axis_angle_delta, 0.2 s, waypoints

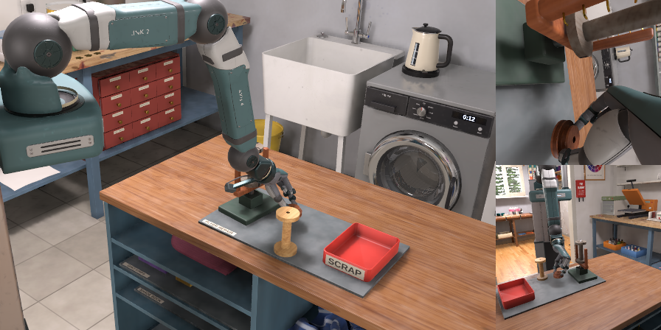R 661 54 70, 38 -41 -83, 73 68 0, 21, tips 15 22 124, 15 69 125, 6 45 63. Camera -129 -1059 867, 45 77 -45, 87 -49 3

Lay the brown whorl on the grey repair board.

position: -0.1 0.1 -2.8; rotation: -0.47 -0.86 -0.20 0.2; gripper: 0.6; thumb: 0.1 1.5 -0.3; index: 0.2 -1.4 -0.4; middle: 0.0 0.0 0.0
